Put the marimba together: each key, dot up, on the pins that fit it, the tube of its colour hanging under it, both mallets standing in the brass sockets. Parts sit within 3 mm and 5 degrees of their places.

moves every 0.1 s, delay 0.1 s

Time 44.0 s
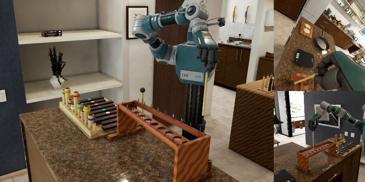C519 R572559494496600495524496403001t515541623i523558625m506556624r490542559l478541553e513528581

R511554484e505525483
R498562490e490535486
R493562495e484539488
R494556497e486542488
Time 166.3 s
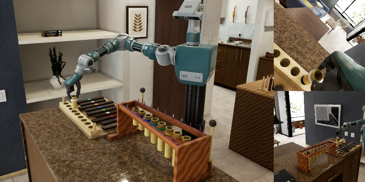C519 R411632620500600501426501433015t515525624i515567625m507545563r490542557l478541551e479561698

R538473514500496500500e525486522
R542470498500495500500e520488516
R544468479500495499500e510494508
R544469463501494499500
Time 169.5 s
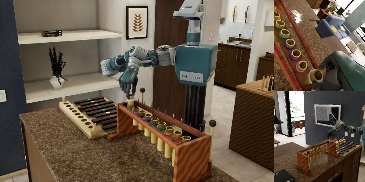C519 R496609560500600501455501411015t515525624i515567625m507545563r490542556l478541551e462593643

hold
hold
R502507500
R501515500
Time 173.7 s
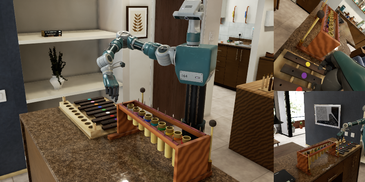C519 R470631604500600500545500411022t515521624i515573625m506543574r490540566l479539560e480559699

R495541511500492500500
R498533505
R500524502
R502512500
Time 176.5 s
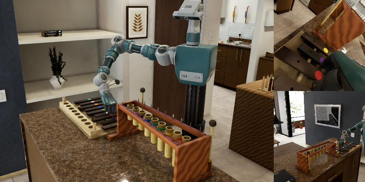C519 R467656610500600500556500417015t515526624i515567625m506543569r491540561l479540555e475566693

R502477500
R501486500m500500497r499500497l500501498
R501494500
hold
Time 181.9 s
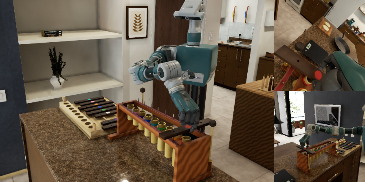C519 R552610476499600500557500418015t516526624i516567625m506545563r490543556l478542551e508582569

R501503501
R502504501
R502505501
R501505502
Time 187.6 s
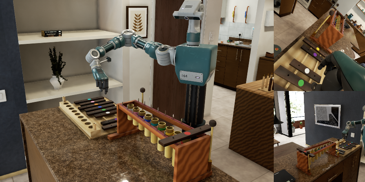C519 R453627631500600499556499417023t515520624i515573626m506543574r490540566l479539559e489557707

R470529546
R477532536
R486535524
R494532511
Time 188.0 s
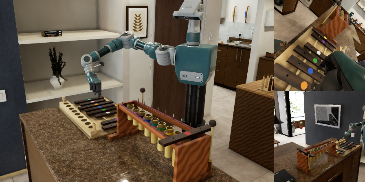C519 R438641653501600500556499417023t515520624i515573626m506543574r490540566l479539559e487560706

R498525503
R501514499
hold
hold
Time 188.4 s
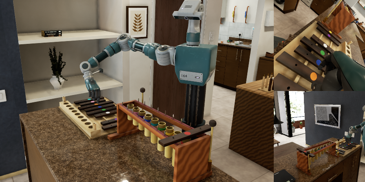C519 R436652656500600500556500417023t515520624i515573626m506543574r490540566l479539559e484564704

hold
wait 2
R501499499
R501499498
hold
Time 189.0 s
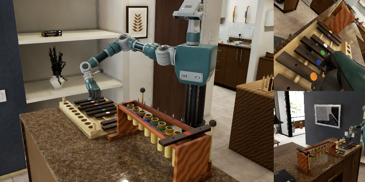C519 R436652655500600500556500417023t515520624i515573626m506543574r490540566l479539559e484563704

hold
hold
R502507500
R503515500500501500500
R502518499
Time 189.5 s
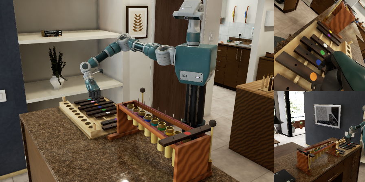C519 R436653655500600500556500417023t515520624i515573626m506543574r490540566l479539559e483564703

R501515499
R501509500
hold
hold
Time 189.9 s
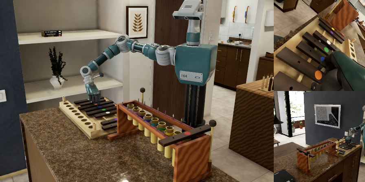C519 R436659655500600500555500417023t515520624i515573626m506543574r490540566l479539559e481566702

Rt500502501i500496500
Rt500505501i500494500
Rt500505500i500494500
Rt500506500i500494500
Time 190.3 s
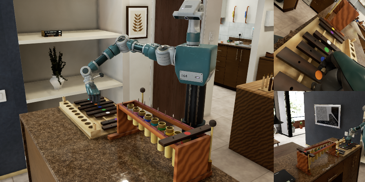C519 R437659655500600500555500417022t515521625i515572626m506543574r490540566l479539559e482566702

Rt500506500i500499500
Rt501507498i501493498
Rt501513496i502486496m500500497r500500498l500501498
Rt502517495i503480494r500500497l501500497
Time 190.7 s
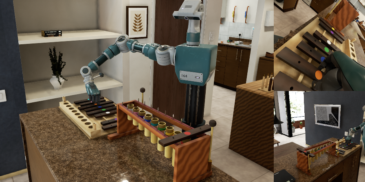C519 R437659655500600500555500417015t515526625i515569626m506543574r490540566l479539559e482566702

R502497499m500500497l501500497
R502488499m500500497r500500497l501500498
R502479499m500500497r500500497l500500498
R501475500i502483495m500500497l500500498
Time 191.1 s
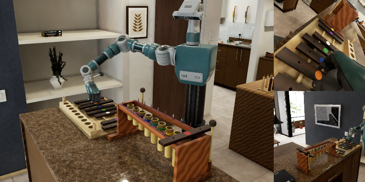C519 R437656655500600500555500417015t515526624i516567625m506543570r491540562l479539556e482565702

R501477500t502518495m500500497r500500497l500500498
R501485500
Rm500500497r500501497l500501498
hold
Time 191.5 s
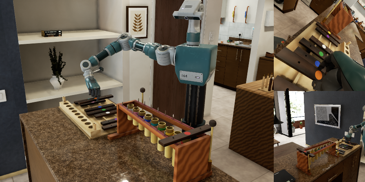C519 R437649655500600500555500417015t515526624i516567625m506544566r491540559l479539553e485563705

hold
Rm500501498r499501499l500501499
R502498498
R506492490
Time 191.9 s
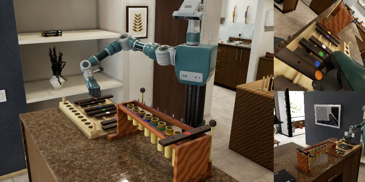C519 R437649655500600500555500417015t515526624i516567625m506544564r490541557l479540552e485563705

R511485481m500501499r500501499l500501499
R518476470499500500500
R523468462
R526463455
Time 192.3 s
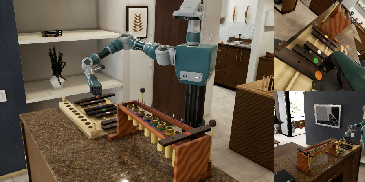C519 R441642646500600500555499417015t515526624i516567625m506545563r490542556l478542551e486561706

R527462453
R526462452
R526462452
R527462452499500500500
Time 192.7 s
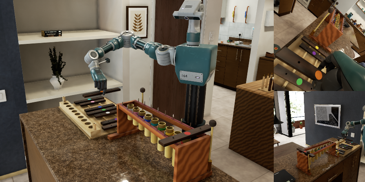C519 R452627627500600500555500417015t515526624i516567625m506545562r490542556l478542551e487559706

R528462452
R528461452
R527461453499500499500
R527462453
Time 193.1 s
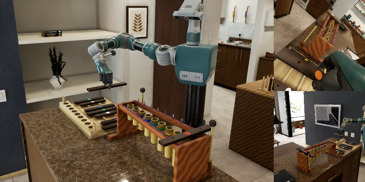C519 R463611608500600499556500417015t515526624i516567625m506545562r490542556l478542551e482561701

R528465452
R531471449
R534479447
R537489446
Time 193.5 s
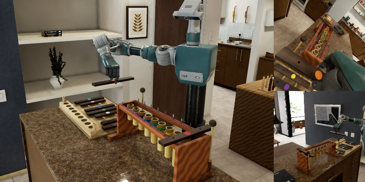C519 R474598587500600499556499417015t515526624i516567625m506545562r490542556l478542551e470570686

R539496446
R540500447
R540502447e492518437
R540502447e497513437
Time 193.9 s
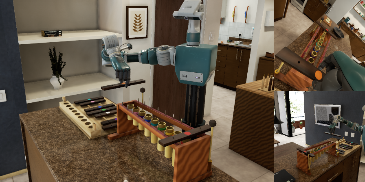C519 R489597565500600499556499417015t515526624i516567625m506545562r490542556l478542551e461583659

R540502447e501508439
R540503447
R539503447
R539503447
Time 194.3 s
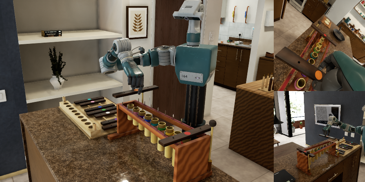C519 R505598543500600499556499417015t515526624i516567625m506545562r490542556l478542551e462587632

R539503447
R539502447
R539502447
R539503447
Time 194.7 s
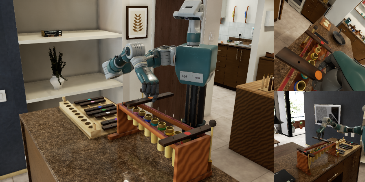C519 R521599521500600499556499417015t515526624i516567625m506545562r490542556l478542551e470587607

R539503447
R539503447e537491455
R537504449e539491459
R531512457e535496468
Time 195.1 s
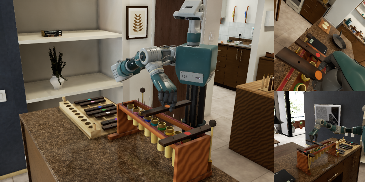C519 R537600499500600499556499417015t515526624i516567625m506545562r490542556l478542551e484584587

R524519467
R513523481
R504521493
R499514500
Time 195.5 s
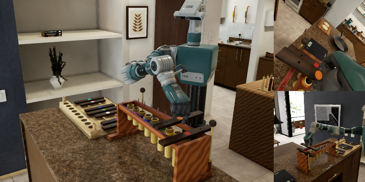C519 R546607487500600499556499417015t515526624i516567625m506545562r490542556l478542551e496584577

hold
hold
hold
hold
hold
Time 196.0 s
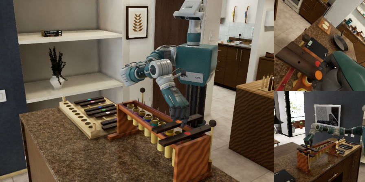C519 R545610487500600498556499417015t515526624i516567625m506545562r490542556l478542551e496586577

R502500501
R502500502t503517496r500501500
hold
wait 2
R501501501500500501500
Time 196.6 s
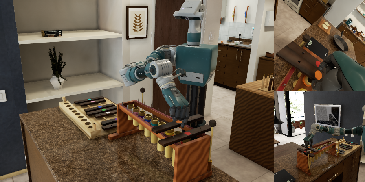C519 R545610487500600498556499417016t517526625i516567625m506545562r490543556l478542551e496587577

R501502501500499501500
R501503501500499501500
R502502501
R502503501
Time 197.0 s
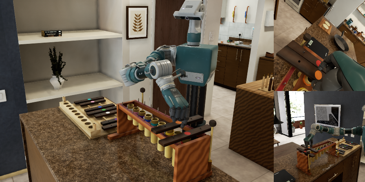C519 R545611487499600498556499417016t517526625i516567625m506545562r490543556l478542551e496587577

R502504501
R501505501
R501505501
hold
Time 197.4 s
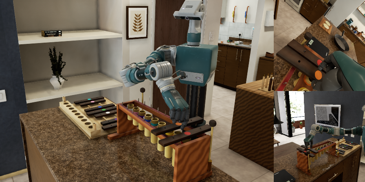C519 R545613487499600498556499417016t517526625i516567625m506545562r490543556l478542551e495588578

Rt501517495
R502499500
hold
hold
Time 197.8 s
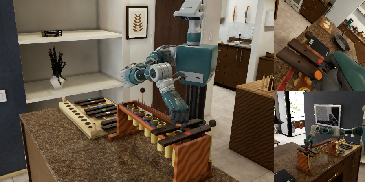C519 R545614487499600498556499417015t516526624i516567625m506545562r490543556l478542551e495588578

R502502501501500499500
R502505500502499497500
R501507500502499497500
R501506500t500513497i501487497
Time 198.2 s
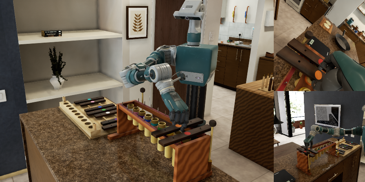C519 R545615487501600500557499418015t516526624i516567625m506545562r490543556l478542551e496589578

R501504501501500499500t500504499i500495499
Rt500499500i500501500
hold
Rt501498500i501502500
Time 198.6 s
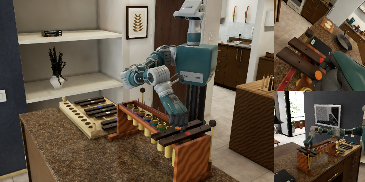C519 R544617487503600502557499418017t516525624i515568626m506545562r490543556l478542551e496590578

Rt500498500i500502500
Rt500497500i500503500
hold
hold
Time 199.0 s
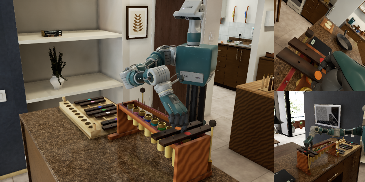C519 R545617487503600501557499418021t516522625i516571626m506545562r490543556l478542551e496590578

Ri500502500
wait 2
R503487500499500502500i500503500
R501475503
R495468514499500503500i500501500m500499502r500499502l500499501
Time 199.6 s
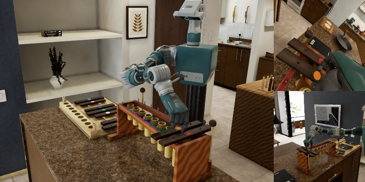C519 R544615487503600501557499418023t516521625i516572626m506545562r490543556l478542551e496590577

R485471528m500498506l500498504
R475480543499500501500t499499500m500498507r500498506l501497504e465497529
R468492553i499500500m500499507r500499504l501499505e459505540
R465500558m500500506e459509547
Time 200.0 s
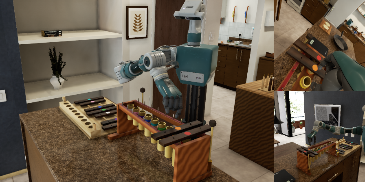C519 R537604499500600499557499418023t516520625i516573626m506543569r490541560l478539555e488586583

R466501558501500500500r500500502l500500503e463508550
R467501558l500499502
R468500558r500500502l500500502
R467500558501500500500r500500502
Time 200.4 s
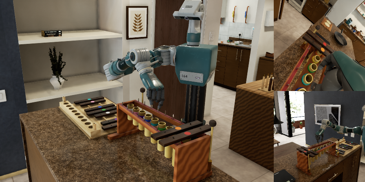C519 R522604523500600499557499418023t515520625i515574626m506543573r490541563l478539558e472589604

R467500558m500500501
R466500558r500500502
R466500558
R466500558
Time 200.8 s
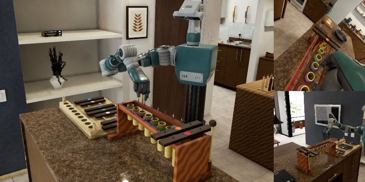C519 R508604546499600499556499417023t515520625i515574626m506543574r490541565l478539559e463590629

R467500558501500500500l500500501
R467500558r500499500
R467503557
R469514553
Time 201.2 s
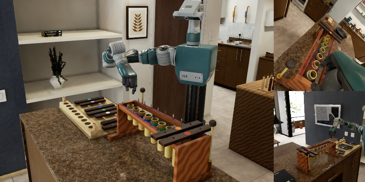C519 R495604567499600499556500417023t515520625i515574626m506543574r490541566l478539560e461585660

R473528547
R481545532
R490558516
R497564505
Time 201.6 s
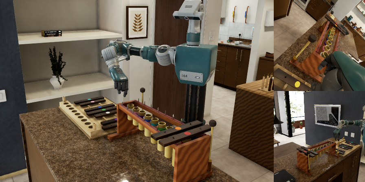C519 R483618587500600499556500417023t515520625i515574626m506543574r490540566l478539560e470571685

R500563501
R501556500
R502547500
R503536501
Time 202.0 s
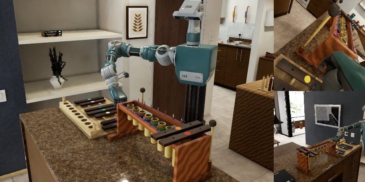C519 R482643587500600500556500417023t515520625i515574626m506543574r490540566l478539560e469572684

R502526501
R502513500
R502504500
hold
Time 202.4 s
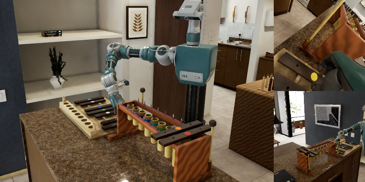C519 R483652587500600500556500417023t515520625i515574626m506543574r490540566l478539560e468576682

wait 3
R501499499
hold
hold
R502499500
hold
R502500500
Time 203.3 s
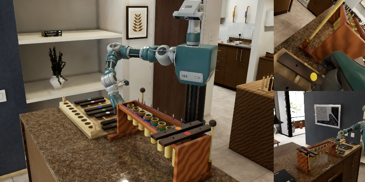C519 R482652587500600500556500417023t515520625i515574626m506543574r490540566l478539560e468576682

R502507500
R502514500500501499500
R502517500
R502515501
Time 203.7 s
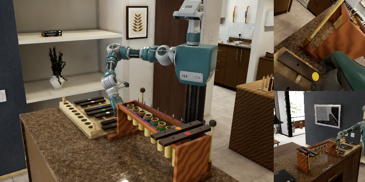C519 R483656587501600500556499417023t515520625i515574626m506543574r490540566l478539560e468577681

R502509501
hold
hold
Rt500503500i500497500
Rt500505500i500494500
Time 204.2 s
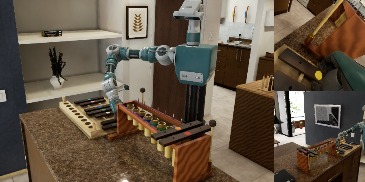C519 R483659587501600500556499417023t515520625i515574626m506543574r490540566l478539560e467579680

Rt500505500
Rt500505500i500494500
Rt500505500i500499500
Rt500504499i501495499l501500499
Rt500510497i501488497m500500498r500501498l501500498
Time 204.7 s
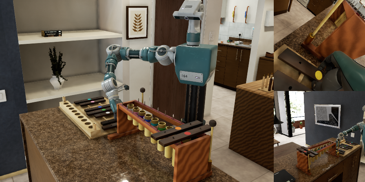C519 R483659587501600500556499417016t515525625i515569626m506543574r490540566l478539560e467579681

Rt501516495i502482494m500500497r500500497l501500497
R502498500t501517495i502482494m500500497
R502489500i503482495m500500497r500500497l500500497
R502478500t502518495m500500497r500500497
